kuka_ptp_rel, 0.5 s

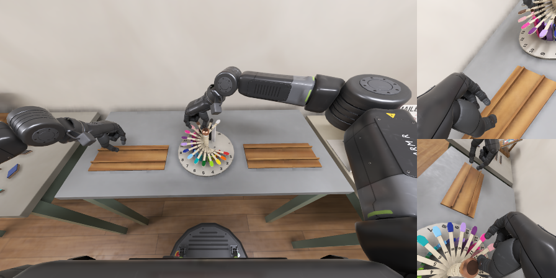R joints 97 22 -97 88 104 -50 -16, 479 47 993, 0 0 -100, 21 98 -1, 17, tips 13 28 123, 15 77 126, 6 44 74, -10 40 66, -21 39 59. L joints 101 87 -103 124 75 -52 22, 402 336 973, 0 0 -100, -94 34 0, 9, tips 15 -30 124, 15 -64 126, 7 -43 74, -10 -40 66, -21 -39 59. Torso joints 307. Base. Head 0 49. Camera 86 3 1393, 64 0 -77, 0 -100 0

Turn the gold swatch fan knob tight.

R: PTP_REL {A1 1.58, A2 5.30, A3 -1.54, A4 6.50, A5 -0.03, A6 1.10, A7 1.07}
R: GRIP(28.9)
R: SET_thumb({thumb_x 2.1, thumb_y -9.7, thumb_z 1.3})
L: PTP_REL {A1 0.14, A2 0.10, A3 0.13, A4 -0.06, A5 0.31, A6 -0.13, A7 -0.26}
L: GRIP(9.1)
SET_torso({t1 -1.3})
